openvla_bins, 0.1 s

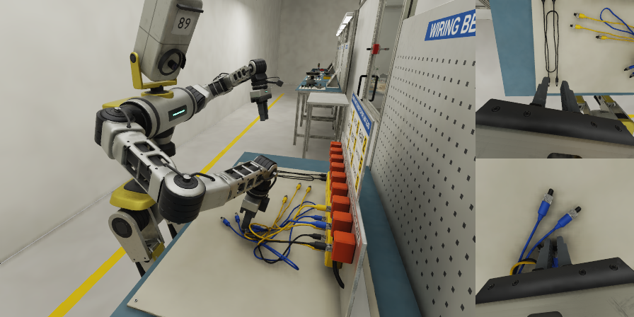R 27 209 844, -23 87 44, 32 -36 88, 11. L 114 -177 1138, 16 94 29, -50 33 -80, 24. Base. Camera 530, 0 -92 -38

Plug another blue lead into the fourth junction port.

128 128 128 128 128 128 0 128 128 128 128 128 128 56 128 128 128
